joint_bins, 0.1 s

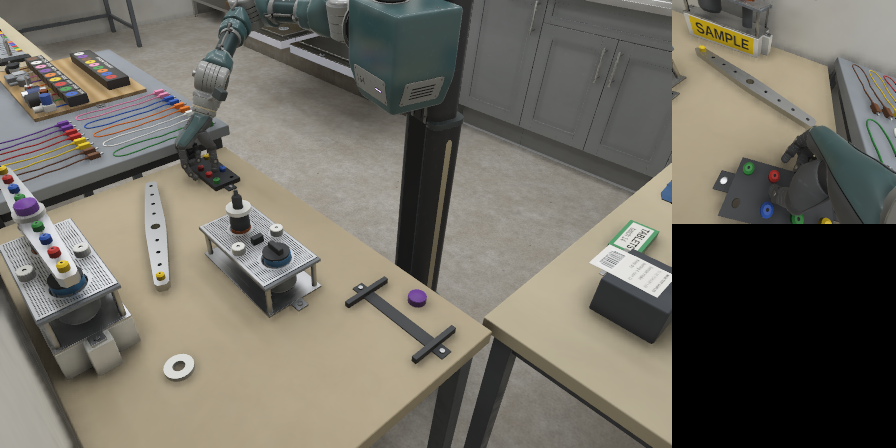R joints 81 67 -101 121 58 -46 68, 473 -153 825, -15 29 -95, 99 7 -14, 20, tips 15 24 125, 15 73 125, 6 43 73, -10 42 63, -21 39 58. Torso joints 632. Base. Camera 666 937 1458, -36 -71 -60, -89 46 -1

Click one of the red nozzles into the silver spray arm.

128 128 128 128 128 128 128 38 128 128 128 129 127 128 128 128 128 128 128 128 128 128 128 128 128 128 128
